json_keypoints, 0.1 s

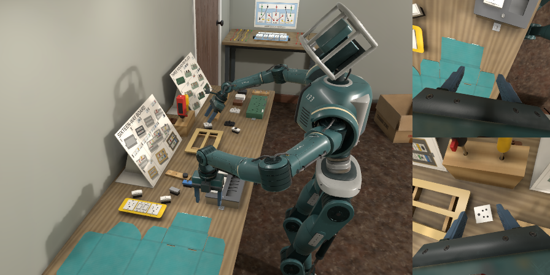R 636 -415 70, 48 24 -84, 45 -89 1, 67. L 445 332 137, -1 -1 -100, -100 0 1, 73. Base. Camera 188 1308 1047, 22 -82 -53, -97 -25 -2
{"right": {"points": [578.4, -443.6, 170.8, 616.8, -376.2, 69.4, 656.1, -453.9, 70.0]}, "left": {"points": [445.7, 333.4, 256.9, 398.5, 332.2, 137.2, 491.2, 332.3, 136.6]}, "base": [0.0, 0.0, 0.000]}

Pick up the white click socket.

{"right": {"points": [579.0, -442.4, 149.8, 619.8, -378.9, 48.5, 654.7, -450.0, 49.0]}, "left": {"points": [445.9, 333.3, 256.8, 398.6, 332.1, 137.1, 491.4, 332.3, 136.4]}, "base": [0.1, 0.0, 0.000]}
